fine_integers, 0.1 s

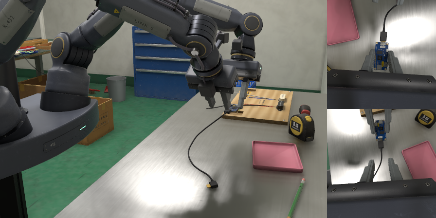R 594 68 923, 8 59 -80, 99 -14 0, 31. L 611 174 894, -6 -42 -91, -99 14 0, 29. Camera 782 -786 1179, -35 89 -30, 93 37 -1
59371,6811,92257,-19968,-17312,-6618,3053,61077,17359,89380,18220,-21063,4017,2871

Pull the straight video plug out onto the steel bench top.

59375,6806,92249,-19970,-17314,-6612,3053,61003,17318,89398,18214,-21048,4023,0
